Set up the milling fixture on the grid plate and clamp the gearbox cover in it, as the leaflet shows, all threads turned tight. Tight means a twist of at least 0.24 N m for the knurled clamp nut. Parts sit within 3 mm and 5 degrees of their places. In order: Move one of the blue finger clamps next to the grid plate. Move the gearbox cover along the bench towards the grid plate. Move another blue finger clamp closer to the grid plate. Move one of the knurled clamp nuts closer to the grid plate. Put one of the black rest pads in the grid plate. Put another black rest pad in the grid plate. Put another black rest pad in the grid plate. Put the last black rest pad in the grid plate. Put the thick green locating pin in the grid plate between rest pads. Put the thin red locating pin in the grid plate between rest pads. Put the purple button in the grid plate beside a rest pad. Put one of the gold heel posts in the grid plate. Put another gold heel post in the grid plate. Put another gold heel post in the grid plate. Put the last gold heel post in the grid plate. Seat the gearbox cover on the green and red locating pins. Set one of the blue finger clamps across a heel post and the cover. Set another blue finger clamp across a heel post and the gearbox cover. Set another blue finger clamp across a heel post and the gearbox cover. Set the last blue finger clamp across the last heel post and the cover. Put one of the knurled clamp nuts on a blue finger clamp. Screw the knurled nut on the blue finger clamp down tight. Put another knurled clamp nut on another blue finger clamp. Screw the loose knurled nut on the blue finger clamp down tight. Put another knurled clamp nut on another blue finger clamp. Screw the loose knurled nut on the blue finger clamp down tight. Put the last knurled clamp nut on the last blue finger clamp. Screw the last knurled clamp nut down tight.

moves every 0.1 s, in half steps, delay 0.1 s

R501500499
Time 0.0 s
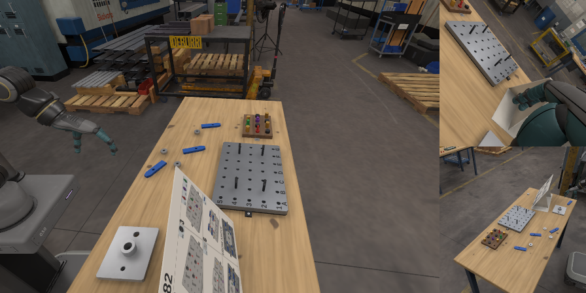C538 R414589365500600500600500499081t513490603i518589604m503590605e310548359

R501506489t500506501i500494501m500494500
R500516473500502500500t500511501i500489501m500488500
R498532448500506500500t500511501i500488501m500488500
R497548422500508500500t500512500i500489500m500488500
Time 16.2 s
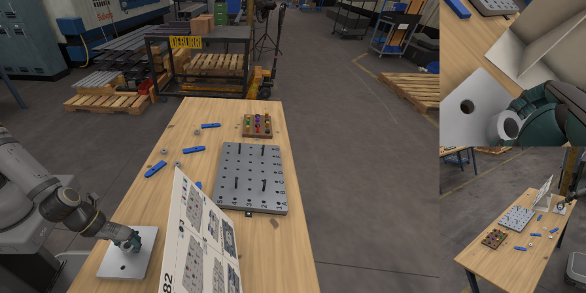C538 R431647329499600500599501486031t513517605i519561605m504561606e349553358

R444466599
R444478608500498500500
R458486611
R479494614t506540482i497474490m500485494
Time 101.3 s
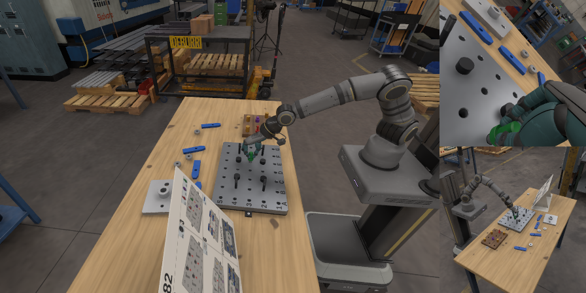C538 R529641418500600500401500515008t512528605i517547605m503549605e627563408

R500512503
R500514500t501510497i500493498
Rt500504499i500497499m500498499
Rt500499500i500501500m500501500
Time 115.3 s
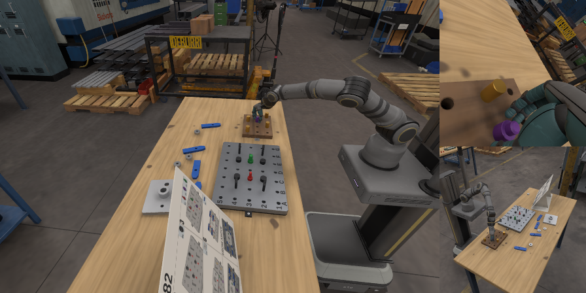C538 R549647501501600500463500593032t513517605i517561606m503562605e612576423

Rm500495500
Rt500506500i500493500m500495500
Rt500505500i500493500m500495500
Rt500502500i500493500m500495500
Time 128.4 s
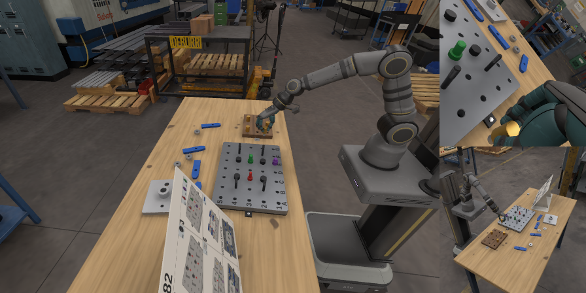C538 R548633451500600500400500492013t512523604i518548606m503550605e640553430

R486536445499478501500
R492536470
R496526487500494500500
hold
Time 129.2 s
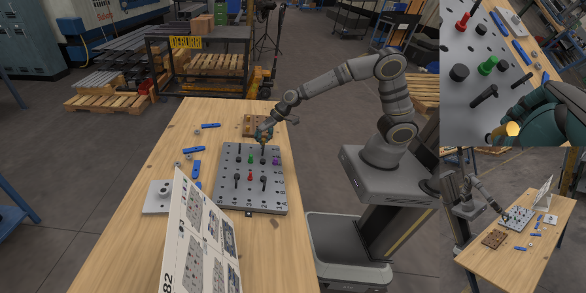C538 R546641441500600500402500479013t513523604i517548606m503549605e636555430

R497498500
R497502500
R499506499
R500510500t501511497m500499499
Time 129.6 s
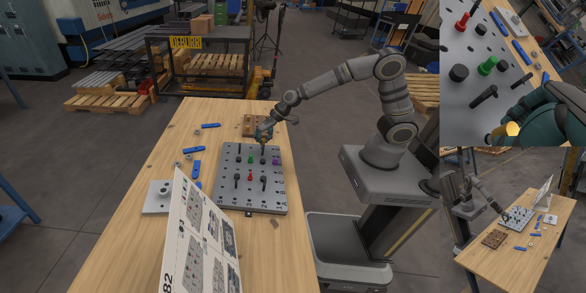C538 R545641441500600500402500479013t513523604i517548606m503549605e636555430

R500512500
R500514500
R500514500
R501514501
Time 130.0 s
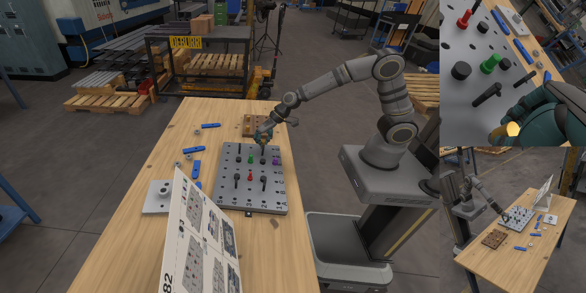C538 R545643441500600500402500479013t513523604i517548606m503550605e635556431

R500514503
R500512503t501506499i500495498m500499500
Rt501500500i500499500m500499500
Rt500499500i500501500m500501500
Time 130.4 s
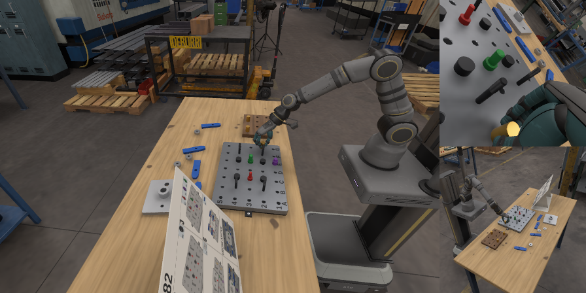C538 R545645441500600500402500479014t513523604i517548606m503550605e634556431

Rt500498500i500501500m500502500
Rt500498500i500502500m500503500
Rt500497500i500503500m500503500
R500500500t500494500i500512499m500509500
Rt500496500i500511499
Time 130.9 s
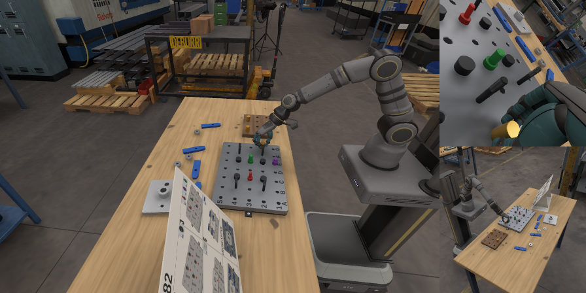C538 R545645441500600500402500479019t513520604i517551606m503553605e634556432

Rt500499500i500508500
Ri500502500
hold
hold
R500482500
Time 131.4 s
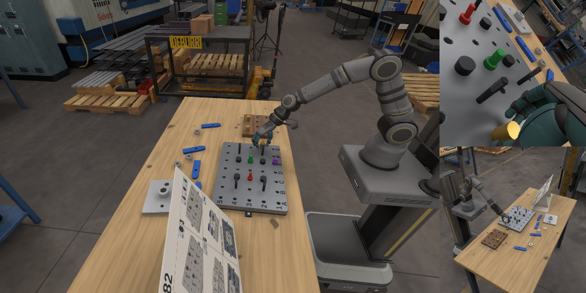C538 R545646441500600500402500479031t513517604i517561605m503561605e634556432

R500462503500502500500
R502436509500510500500
R506420522500522500500
R516422553500534500500
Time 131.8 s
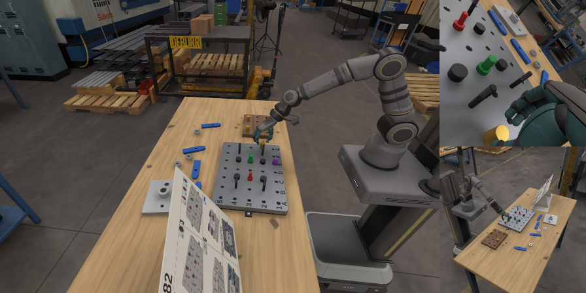C538 R546639442500600500402500482031t513518604i517561605m503561605e636555430

R527434586499542499500
R537464615499548499500
R540494628500548500500
R542518632500550500500
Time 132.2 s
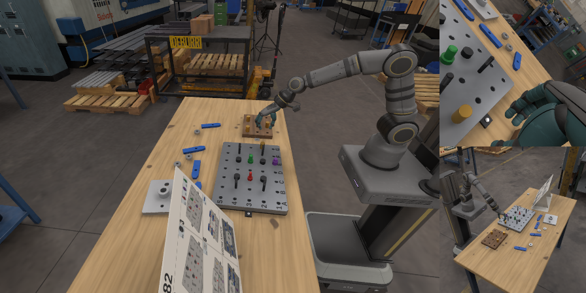C538 R550629456500600499400500506031t513518604i517561605m503561605e642552428

R542534632500548500500
R539542624501546499500
R536548611501542499500
R527552583501536499500
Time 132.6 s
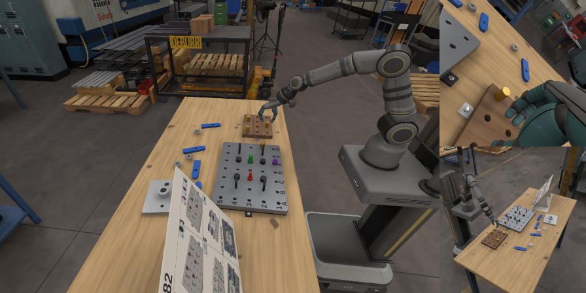C538 R557635477500600499406500533031t513518604i517561605m503561605e641553432

R517552555500526500500e471516510
R507550529501516501500
R502544511
R501532504
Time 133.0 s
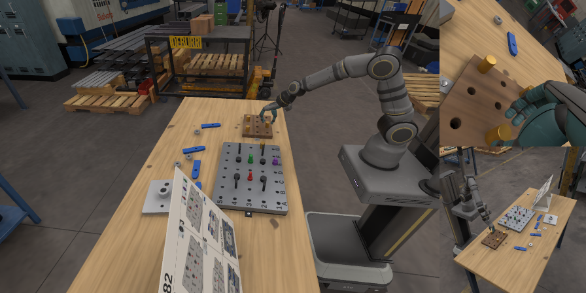C538 R559644487500600500412500547031t513518604i517561605m503561605e635556435

hold
hold
hold
hold
R500500497
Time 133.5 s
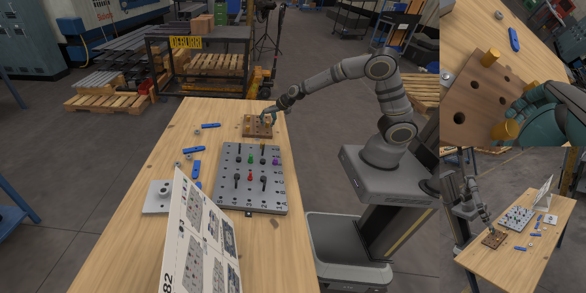C538 R560646487500600500412500547031t513518604i517561605m503561605e635557435

Rt500503500i500498500m500498500
R500498497t500505500i500495500m500495500
Rt500505500
Rt500505500i500495500m500495500
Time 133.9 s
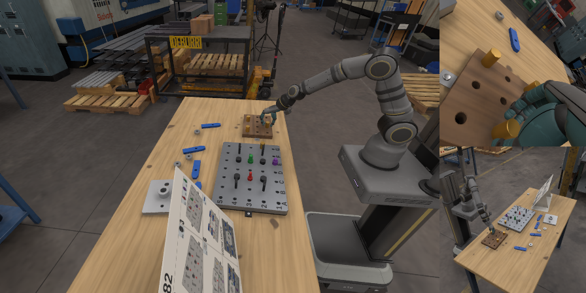C538 R560646486500600500412500547025t513521604i517558605m503558605e635556435

R500500500t500504500i500495500m500495500
Rt500504500i500495500m500495500
Rt500504500i500495500m500495500
Rt499500500i500499500m500499500
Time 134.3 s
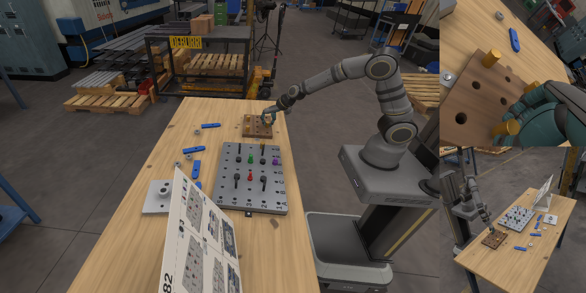C538 R560646486500600500412500547016t513525605i517553606m503552605e635556435

Rt500505498i500497499
Rt501510497i500495498m501498499
R500498500t501513496i500493497m501497498
R500482500m500496498
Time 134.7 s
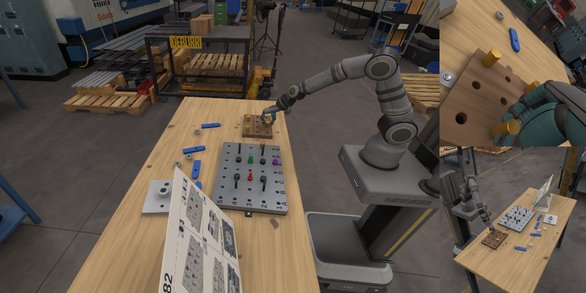C538 R560646486500600500412500547013t513526604i518552605m504552605e635556435

R499460499i500493498m500495498
R498434491500496500500
R495414480500490500500
R490408450500486500500i499493498
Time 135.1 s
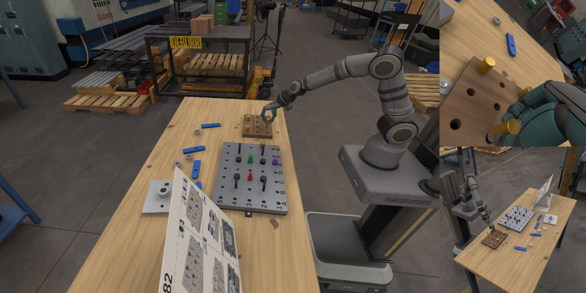C538 R559639485500600500411500546013t513526604i518551605m503552605e637555433

R481410420499482499500
R476430390499480499500
R474450373499480499500
R471470361500480500500
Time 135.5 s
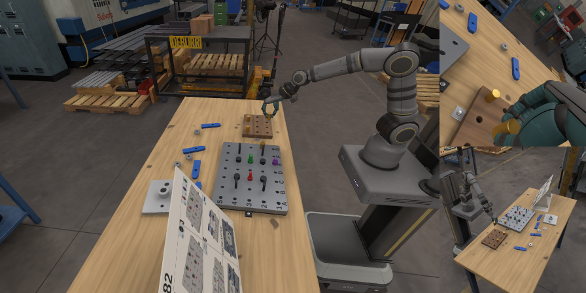C538 R557626472500600500407500536013t513526604i518551605m503552605e644551428

R469482358500480500500
R469488358500478500500
R469490358500478500500
R470492357500478500500
